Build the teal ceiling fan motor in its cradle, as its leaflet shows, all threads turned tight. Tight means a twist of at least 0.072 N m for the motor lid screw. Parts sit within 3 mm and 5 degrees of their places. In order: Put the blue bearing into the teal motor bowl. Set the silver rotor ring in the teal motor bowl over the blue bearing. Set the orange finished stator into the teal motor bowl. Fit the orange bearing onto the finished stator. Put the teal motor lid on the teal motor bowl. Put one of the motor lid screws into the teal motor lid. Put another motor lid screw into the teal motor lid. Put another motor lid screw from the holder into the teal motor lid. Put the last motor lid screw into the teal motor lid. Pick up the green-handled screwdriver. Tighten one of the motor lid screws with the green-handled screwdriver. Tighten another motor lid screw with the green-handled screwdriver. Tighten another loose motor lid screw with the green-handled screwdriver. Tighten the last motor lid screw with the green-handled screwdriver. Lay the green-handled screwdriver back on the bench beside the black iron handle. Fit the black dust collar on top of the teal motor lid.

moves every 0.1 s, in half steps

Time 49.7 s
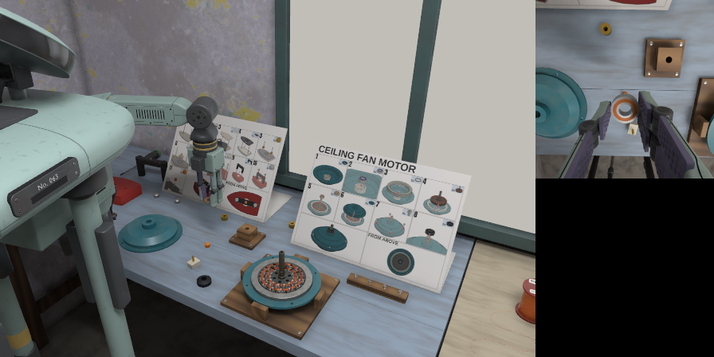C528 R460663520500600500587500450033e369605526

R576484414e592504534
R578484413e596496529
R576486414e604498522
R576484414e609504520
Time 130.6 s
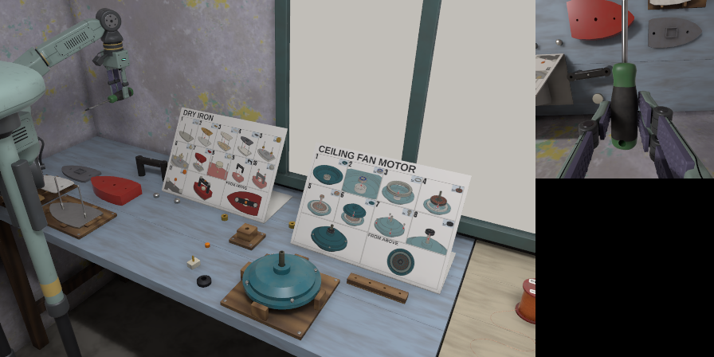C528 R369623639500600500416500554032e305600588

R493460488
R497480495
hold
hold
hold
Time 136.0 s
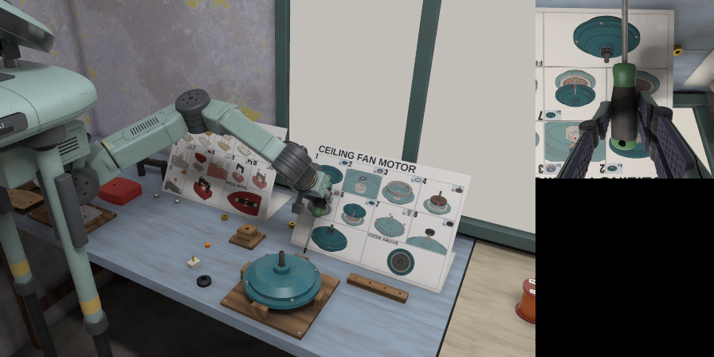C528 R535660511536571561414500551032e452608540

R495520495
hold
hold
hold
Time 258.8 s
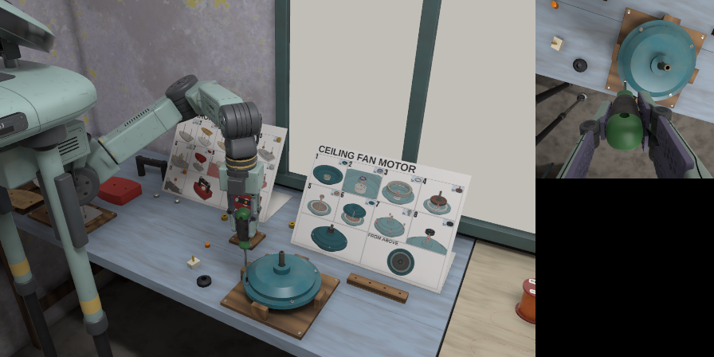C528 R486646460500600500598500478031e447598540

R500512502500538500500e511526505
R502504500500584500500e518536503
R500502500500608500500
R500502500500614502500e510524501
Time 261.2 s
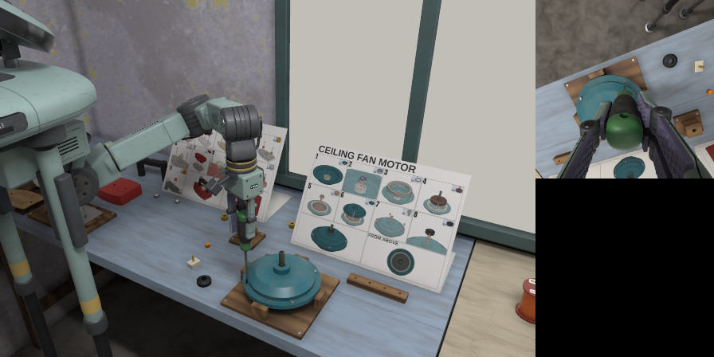C528 R487647460500600500438500578031e453611540

R500502500502530500500e494484500
R498502500502562500500e494484500
R498502500500578500500
R500502502500574500500e500500500
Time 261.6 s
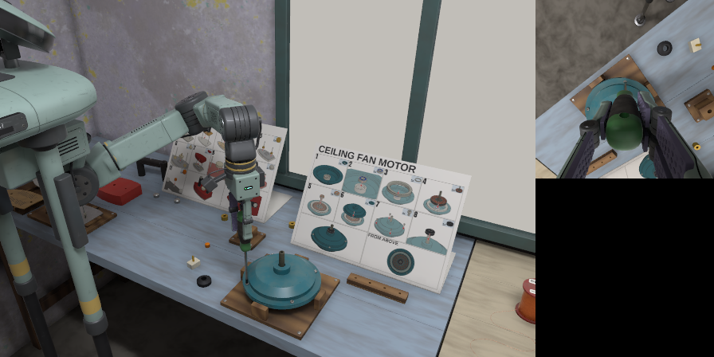C528 R486647460500600500468500595031e452609540

R500502500500548502500
R500502500
R500502500502504500500
hold
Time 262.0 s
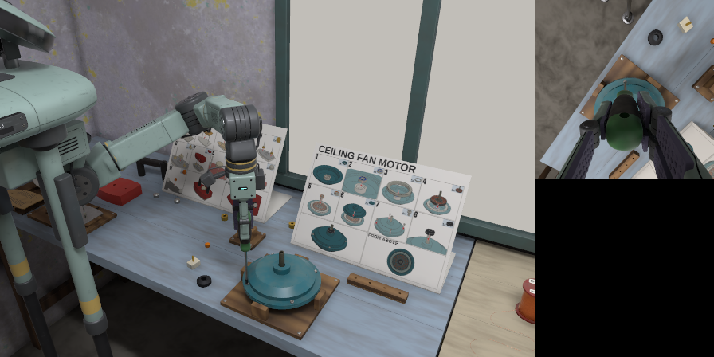C528 R486647460500600500489500599031e452609540

R500502500500504500500
R498502500500528500500
R498502500502556500500e500500500
R500502500502574500500e496488499
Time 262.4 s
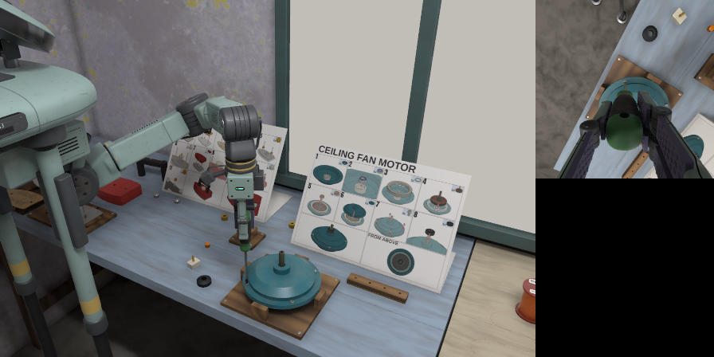C528 R486647460500600500509500600031e452609540

R500502500500570500500
R500502500500546500500
hold
R500502500
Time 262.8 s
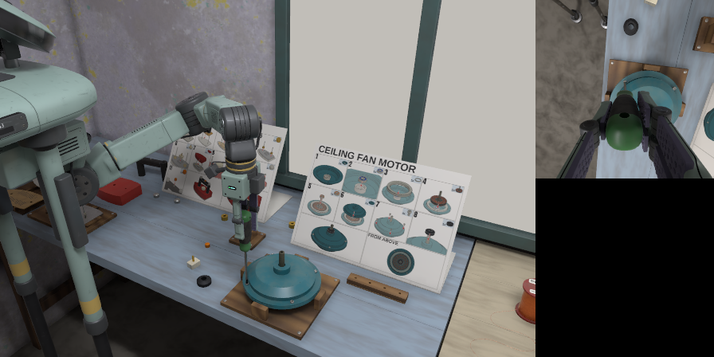C528 R486647460500600500541500591031e452609540

hold
hold
R500500500500494500500
R500494500500486500500
R500478500500488500500
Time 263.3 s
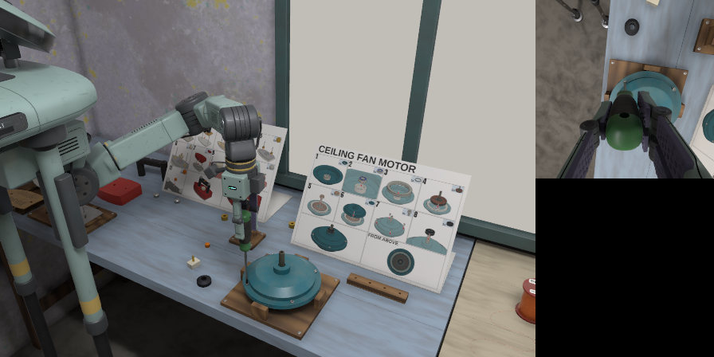C528 R486647460500600500537500593031e452609541

R500462500500488500500
R501452502502472500500
R504452507502448500500
R509468515500422500500
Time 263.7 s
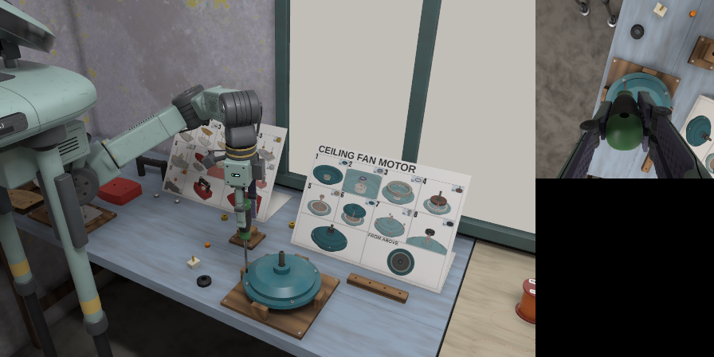C528 R487638461499600501518500598031e451603539

R512488518500400498500
R512498519500390498500
R510498519500390500500e481478510
R512498519500388500500e487490511
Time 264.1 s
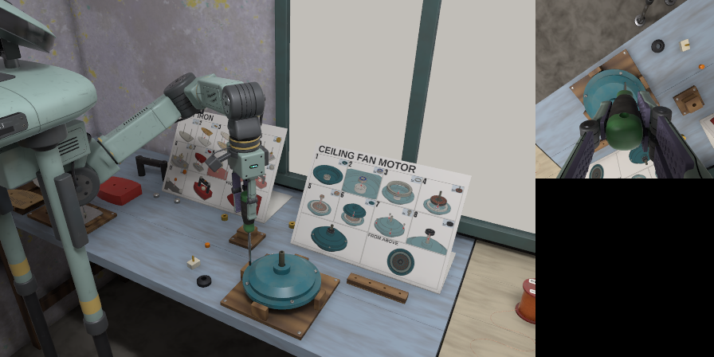C528 R489637464500600501447499585031e446596541

R512500519500388500500e496502509
R512500519500388498500e496500509
R510498519500390498500e491496510
R512498519500386498500e494500509
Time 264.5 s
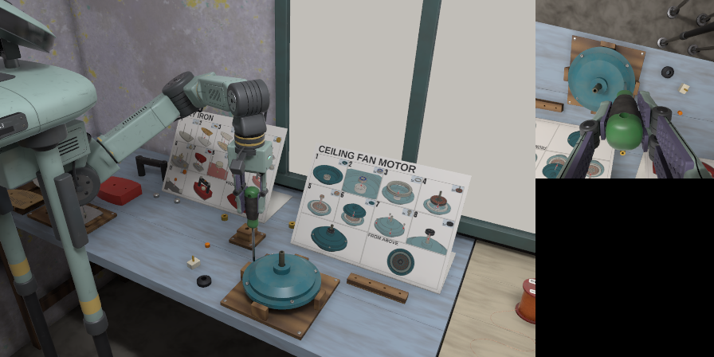C528 R491637468500600501403500523031e445596543

R512498519500386500500e494500509
R512500518500388500500e498506508
R512498519500388500500e492494508
R512498519500388498500e496502509
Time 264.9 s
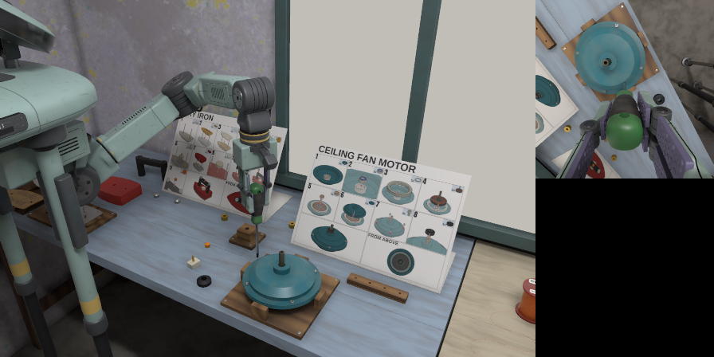C528 R494636472500600500416500446031e444596544

R512498519500388498500e492496508
R510500517500390500500e496502507
R510500519500390500500e494498507
R512500519500388500500e492496506
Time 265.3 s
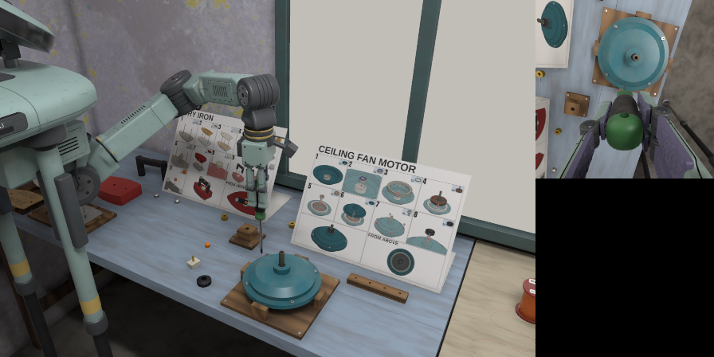C528 R496636476500600500479500402031e443596546

R512498519500388500500e494500507
R512498519500386500500e493494504
R512498519500388498500e499502506
R512498519500388498500e494498507
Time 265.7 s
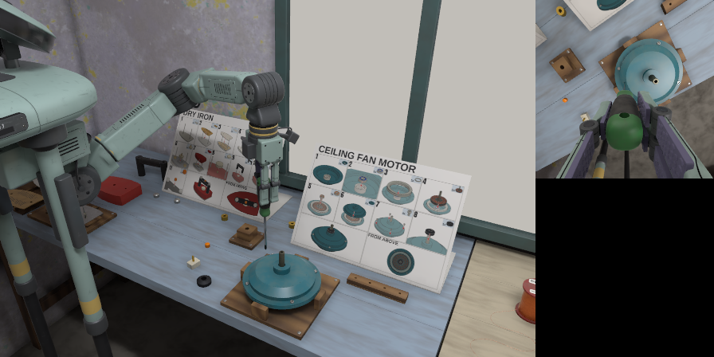C528 R498636480500600500554500416031e441596547

R512498519500386500500e499502506
R512500519500386500500e497498503
R510500517500390500500e491490502
R508500517500402500500e491490502
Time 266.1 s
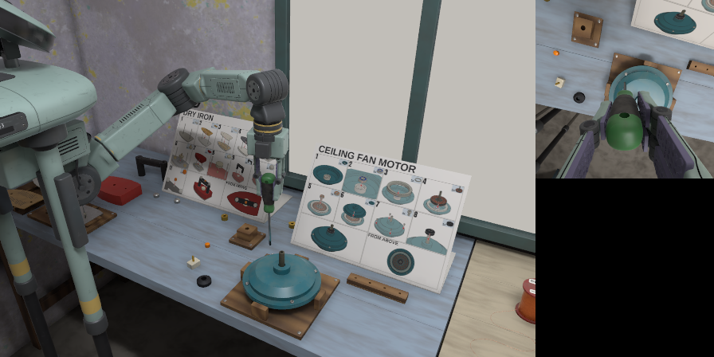C528 R501636484500600500598500480031e440595548

R509498515500414500500e499502504
R507498512500434500500e501506502
R504500507500456500500
R501500504500478500500
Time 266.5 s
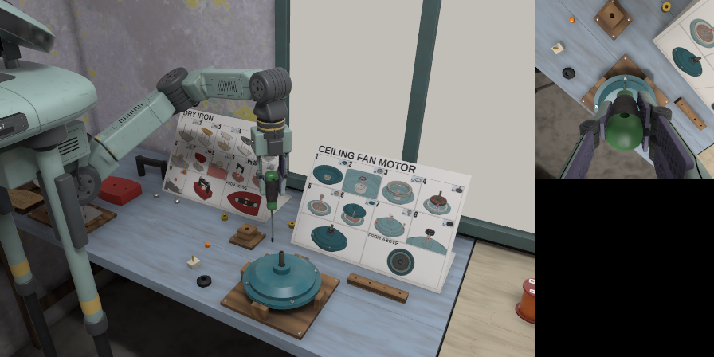C528 R502636486500600500596500528031e440595549

R500498500
hold
R500500500500500500500
R500502500
R500516500
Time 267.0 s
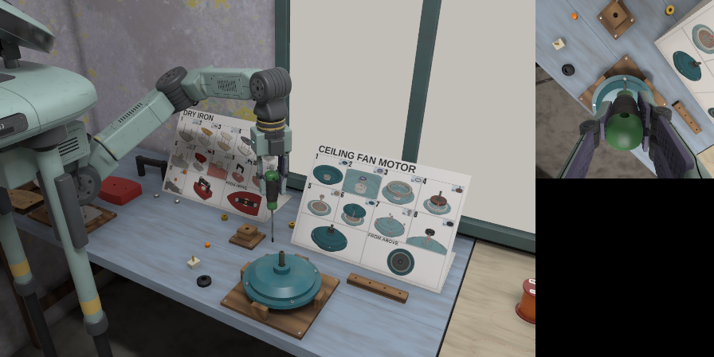C528 R502636487500600500595500531031e440595549

R500530500
R500536500
R500532500
R498524500
